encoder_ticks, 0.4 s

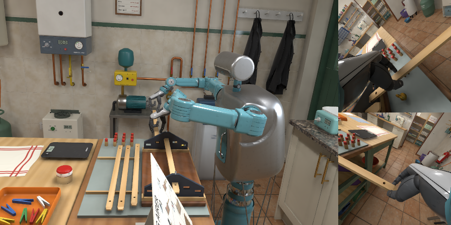R joints 107 93 -96 99 106 -51 6, 486 -462 946, 0 34 -94, 100 1 0, 7, tips 15 31 124, 15 62 125, 7 45 63. L joints 108 -2 -94 96 61 -92 100, 480 -91 950, -1 0 -100, -100 -2 1, 16, tips 15 -25 124, 16 -68 125, 7 -44 67. Torso joints 232. Base. Camera 542 1322 1516, -8 -95 -31, -100 7 6
3264,3106,952,3172,3252,1469,2116,7,15,31,124,15,62,125,7,45,63,3281,2024,981,3146,2739,1005,3187,16,15,-25,124,16,-68,125,7,-44,67,232,0,0,2048

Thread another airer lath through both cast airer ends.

3263,3105,955,3190,3238,1472,2140,0,17,47,119,18,47,120,7,44,63,3316,2044,1026,3154,2777,973,3162,17,15,-24,124,15,-69,125,7,-43,74,232,0,0,2048
